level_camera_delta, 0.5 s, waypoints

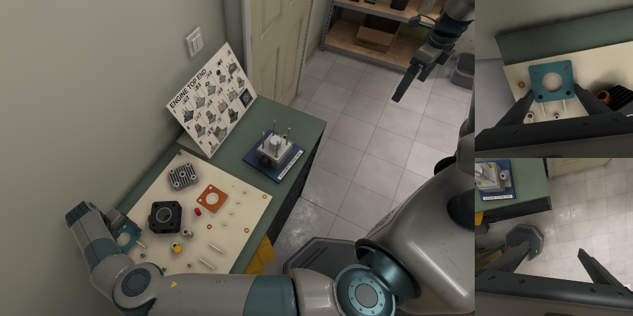R 524 660 647, 0 100 0, 79 0 62, 128. L -469 964 237, 7 100 -4, 56 -1 83, 103. Base. Camera 988, -6 86 52, 100 6 0

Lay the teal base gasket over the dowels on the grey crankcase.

R500500500500500500500 L510446513500500500498 B500500500
